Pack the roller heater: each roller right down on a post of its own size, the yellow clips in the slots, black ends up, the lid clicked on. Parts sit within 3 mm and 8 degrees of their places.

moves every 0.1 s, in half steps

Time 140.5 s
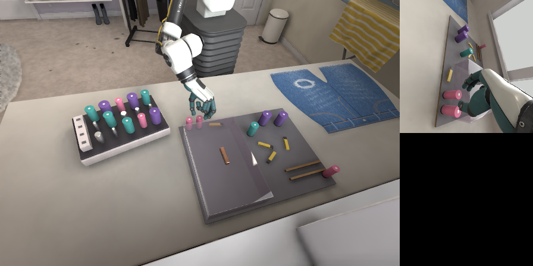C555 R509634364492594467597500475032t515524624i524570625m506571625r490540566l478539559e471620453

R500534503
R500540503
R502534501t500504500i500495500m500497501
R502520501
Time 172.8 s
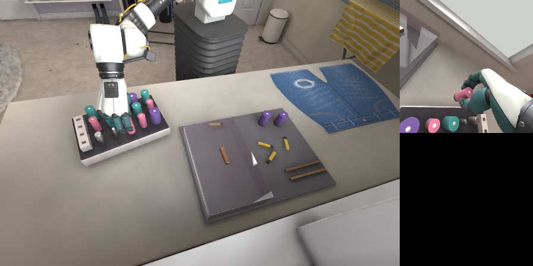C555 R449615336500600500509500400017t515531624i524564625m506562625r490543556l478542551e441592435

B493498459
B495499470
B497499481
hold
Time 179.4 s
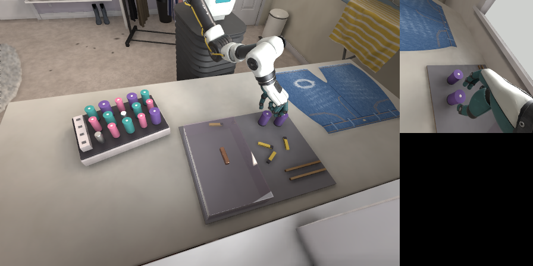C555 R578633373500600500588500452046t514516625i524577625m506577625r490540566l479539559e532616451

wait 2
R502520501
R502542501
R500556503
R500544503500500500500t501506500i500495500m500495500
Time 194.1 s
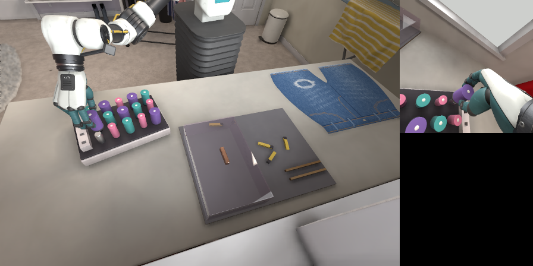C555 R425613336501600500503500400029t515526624i524571626m506569625r490542556l478542551e442591434

R487506500t502519494m500492497
hold
R502496504
hold
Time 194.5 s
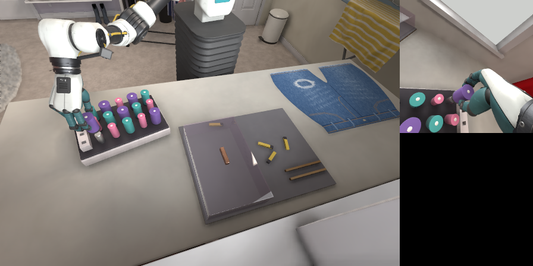C555 R423615336500600500502500400029t515526624i524572626m506570625r490542556l478542551e442591434

hold
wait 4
R503494505
hold
hold
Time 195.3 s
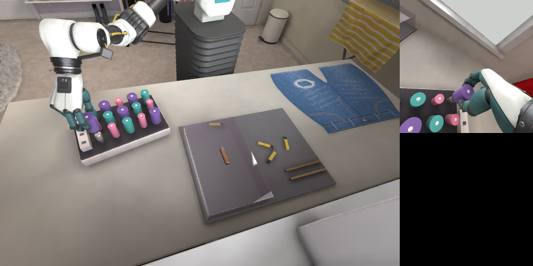C555 R423615336500600500502500400029t515526624i524572626m506570625r490542556l478542551e442591434

R502496504
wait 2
R499510507498500499500
R498526509498500496500
R495542509
R498546506
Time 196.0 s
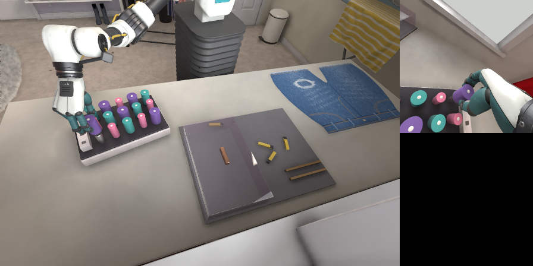C555 R423619337502600499502499400029t515526624i524572626m506570625r490542556l478542551e440593436

R502554504
R505558504t502514496i499492498m499494498
R502554504t501505499i500497499m500498499
R502538504t500499500i500501500m500501500
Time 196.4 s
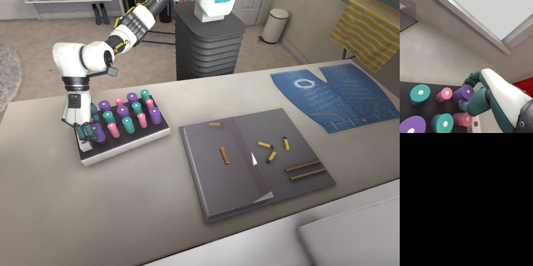C555 R423630337502600499502499400030t515526624i524572625m506570625r490542556l478542551e440596438

R502520504
hold
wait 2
Rt500502500i500499500
Rt500497500i500505500m500505500
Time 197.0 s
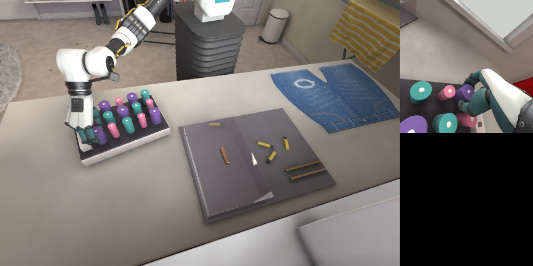C555 R423633337502600499502499400033t515524624i524573626m506571625r490542556l478542551e440597438

Rt500496500
R502494504t500495500
R502492504t500496500i499500500m500501500r500498502l500499501
R502488504i500498500r500498506l501498505
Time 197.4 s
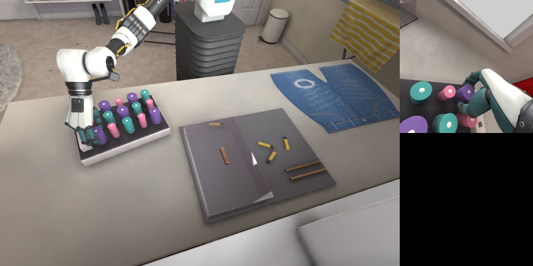C555 R423633337502600499502499400042t515520624i524578626m506576625r490542556l478542551e440597438

R500470506i500498500r500500505l500499503
R499450504r500500503l501499506
R499440504m500500501r500500502l501499504
R502444504r500500502
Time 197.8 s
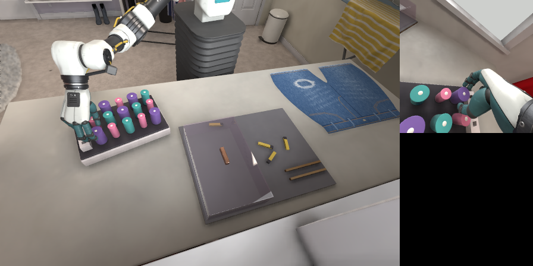C555 R423627337502600499502499400042t515519624i524576626m506576625r490541562l478540557e440595438

R502464504r500500502l500500502
Rr500500502
Rr500500502l500500501
Rr500500502
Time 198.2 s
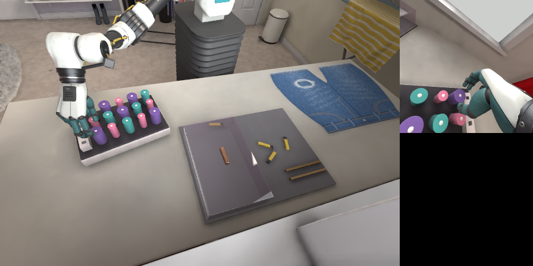C555 R423623337502600499502499400042t515519624i524576626m506576626r490541564l478539559e440594437

hold
Rt500499500i500501500m500499499
Rt500492501i498509501m499490495
Rt500482502i496520501m499477480
Rt500474500i495522500m499471461
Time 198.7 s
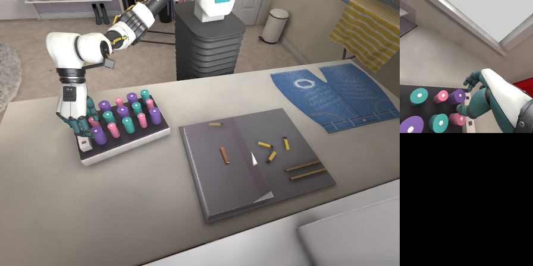C555 R423623337502600499502499400049t515511625i522585627m506564619r490541566l478539559e440594437

Rt500477498i494520497m501479456
Ri495511497m501491473
Rm501498490
Rm500500496
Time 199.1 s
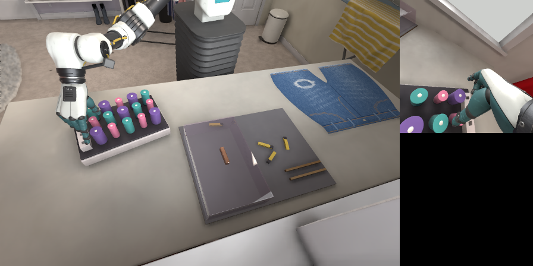C555 R423623337502600499502499400070t515489623i516604624m506543578r490541566l478539559e440594437

hold
hold
R521484510498508499500t500516501i499489501
R541474517498518499500
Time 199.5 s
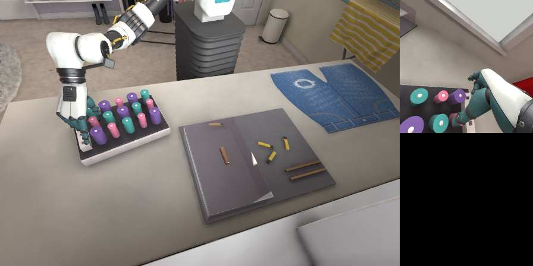C555 R424622337502600499501499400067t515491624i515603625m506544575r490541566l478539559e439594438

R570474526497530497500i500487501
R589484531495538496500t500505501i500493501m500500499
R602492535495542493500t500517500i501479500m500500497r500500498l501500498
R605496534495542493500t500501500i500498500m500499500r500499501l501500500
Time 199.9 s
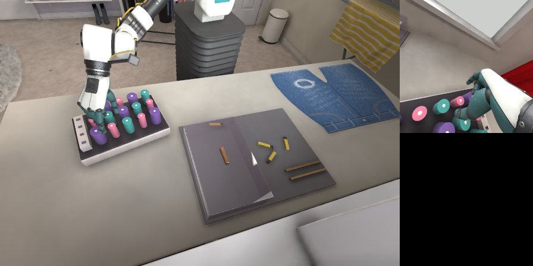C555 R439619341503600496479496402043t515507625i515586626m506544574r490541565l479539559e437601443

R605498534495542493500t500497499m500500501
R603500533495544493500l500500501
R602498535495544493500
R603500533495544493500
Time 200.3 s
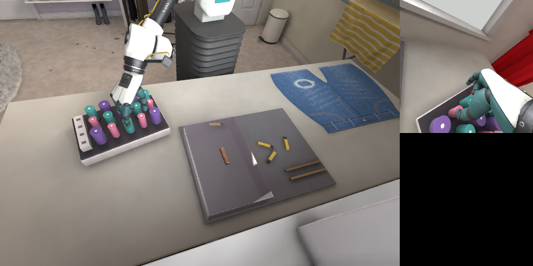C555 R458620347506599490452494413047t515504624i515589626m506544575r490540566l479539559e451613442

R605510534495542493500
R603522533495542493500
R603532533497542495500
R603534533497544495500
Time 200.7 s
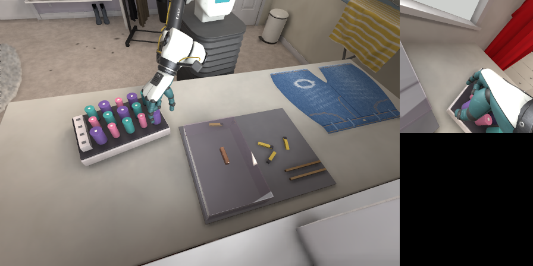C555 R478623353507599485429494430047t515504624i515589626m506544575r490540566l479539560e476624442

R603536533497544495500
R603534533497542495500
R602534535495542496500
R602534535494542495500
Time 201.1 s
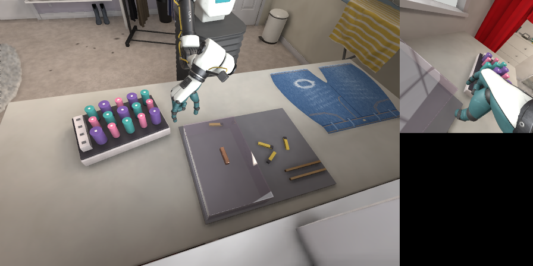C555 R497631359505598481412496453047t515504624i515589626m506544575r490540566l479539560e501627446

R603534533494544495500
R602534532495542493500
R599536532497540495500
R593538530495538493500
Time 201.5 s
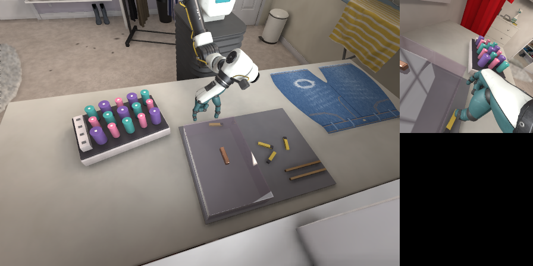C555 R517638364503597476402498479047t515504624i515589626m506544575r490540566l479539560e519625451

R571538524495530496500
R545534515497520497500
R519520508
hold
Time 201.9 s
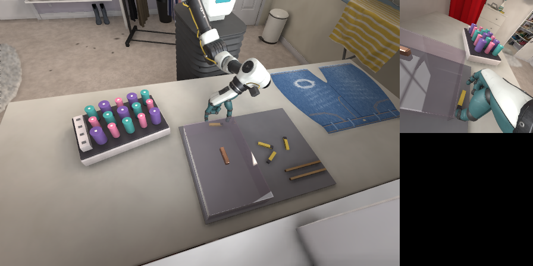C555 R527645367501597474400499494047t515504624i515589626m506544575r490540566l479539560e526623453

R500498503
hold
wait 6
R500496500
hold
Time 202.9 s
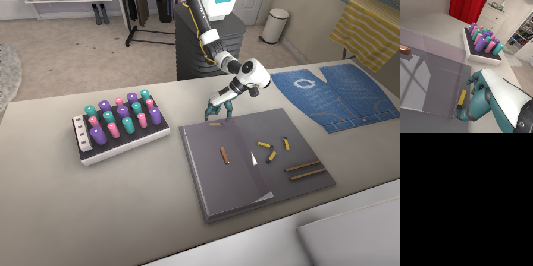C555 R527645367501597474400499494047t515504624i515589626m506544575r490540566l479539560e526623453

hold
hold
R500504503500498500500
R500514503500496500500
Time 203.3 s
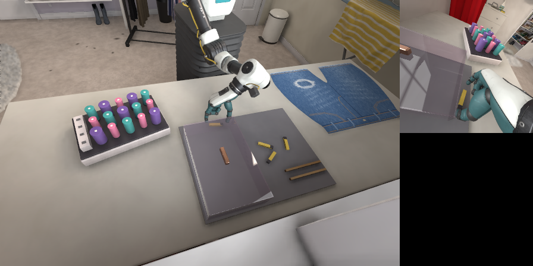C555 R527645367501597474400500494047t515504624i515589626m506544575r490540566l479539560e526623453

R499526502
R499530502t500506500i500496500
R500522503
R500510503t500506500i500496500
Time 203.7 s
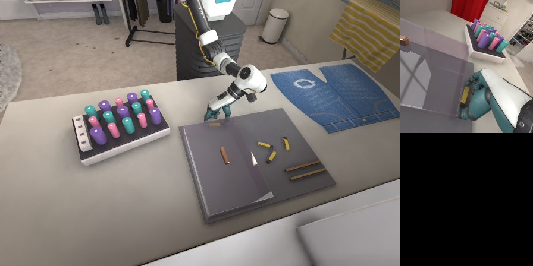C555 R527651367502597474400500492041t515509624i515585626m506544575r490540566l479539560e525624455

Rt500505500i500496500
R500498503t500505500i500496500
Ri500496500
Rt500502500i500498500
Rt500507500i501493500m500500498r500501498l500500499
Rt500512499i501488499m500500497r500500497l501500497
R503484503501496498500t500513499i501488499m500500497
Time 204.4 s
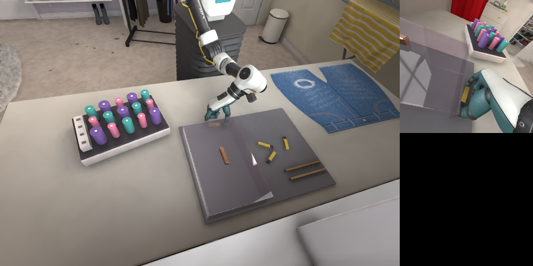C555 R527651367502597474400500492037t515511624i515582626m506544573r490540565l479539558e524625455

R506458502503490500500t500515499i501487499m500500497r500500497
R513426503507476498500m500500497r500500497l501500497
R523404504514456496500m500500497
R532394506518438492500i501486498m500500497r500500497
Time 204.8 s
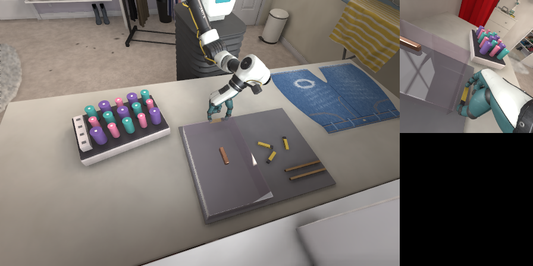C555 R529640368507598480403502478023t515520624i516573625m506544569r490540561l479539555e526623454

R538396508519430490500t501512498i501489498m500500497r500501497l500500498
R538418511518428492500t500510498i500491498m500500497l500500498
R532452509514440493500t499499501i498500501m500500507r500500506l500500506
R519480506508466497500t499497502i498502502r500500507
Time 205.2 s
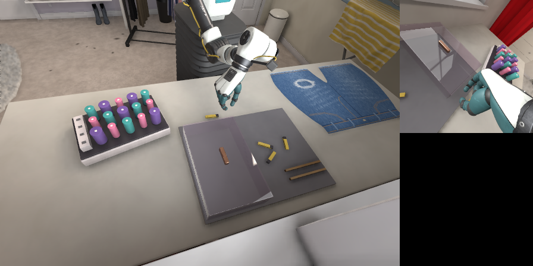C555 R536625369518598497422512439007t516531622i516563623m506544567r490540560l479539554e528619451

Rt500498502i499502502m500500507
Rt500502501i500497501
R500496503t500505500i500495500
Rt500505500i501494500
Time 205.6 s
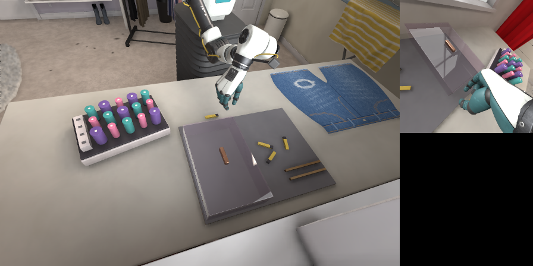C555 R537625370518598499425513435009t515530624i515564626m506543574r490540566l479539560e528619450

Rt500505500i501494500
Rt500504500i501495500
Rt500504500i500494500
Rt500505500i500494500
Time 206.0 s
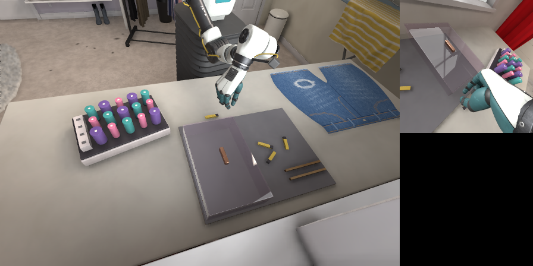C555 R537625370518598499425513435000t515535624i516557626m506544574r490540566l479539560e528619450

Ri501494500
Rt500504500i501495499
Rt500500501i500501501
Rt499486503i498517503
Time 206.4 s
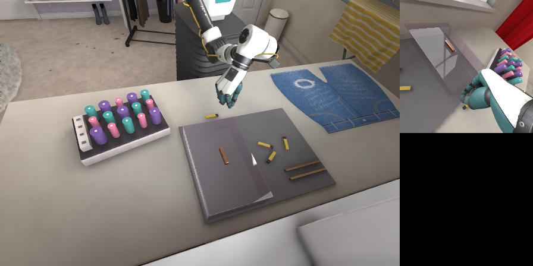C555 R537625370518598499425513435000t515539625i517552626m506544574r490540566l479539560e528619450

Rt500473503i498532503
Rt500457499i499542499
Rt501466497i500537495
Rt500474495
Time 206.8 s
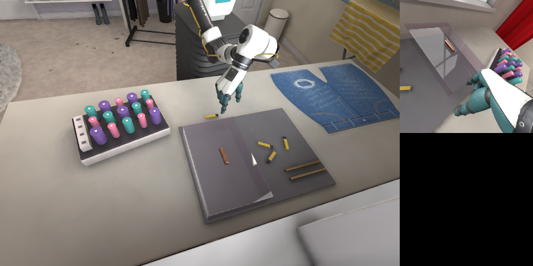C555 R537625370518598499425513435053t515501626i515593627m506544574r490540566l479539560e528619450

hold
Ri500506498
hold
hold
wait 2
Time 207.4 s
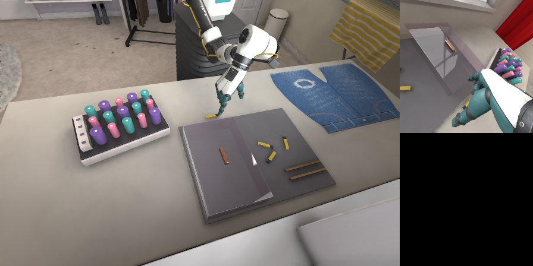C555 R537625370518598499425513435070t515488623i515603625m506544574r490540566l479539560e528619450

R500492503
R500480503e497484500
R500464503e496464502
R502446501498500499500e495446503
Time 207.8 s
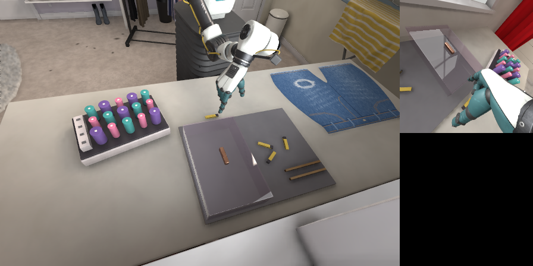C555 R537620370519598499425513435070t515488623i515603625m506544574r490540566l479539560e528616450

R502438504e496438502
R502436504e496438502
R500444503e495440503
R502452501e493444505
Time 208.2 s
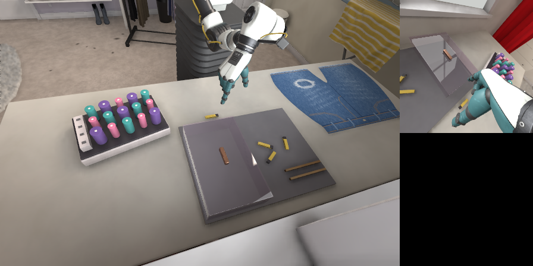C555 R537609370519598498425513435070t515488623i515603625m506544574r490540566l479539560e528604451

R502456501e493446505
R500452503e495446503
R500452503e495446503
R500452503e495448503
